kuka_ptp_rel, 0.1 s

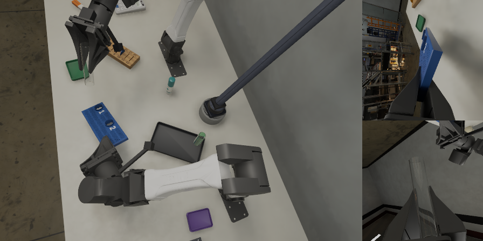R joints 13 -15 111 16 52 -7, 409 -118 276, 58 76 -29, -77 63 12, 24. L joints 15 16 117 -2 36 58, 410 38 128, 21 -90 -38, -14 36 -92, 8. Camera 395 290 807, -30 -33 -90, -92 35 18

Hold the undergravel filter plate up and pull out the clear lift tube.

R: PTP_REL {A1 0.00, A2 0.00, A3 0.00, A4 -0.25, A5 0.00, A6 0.00}
R: GRIP(13.8)
L: PTP_REL {A1 0.00, A2 2.40, A3 1.20, A4 -3.87, A5 0.00, A6 0.16}
L: GRIP(0.0)
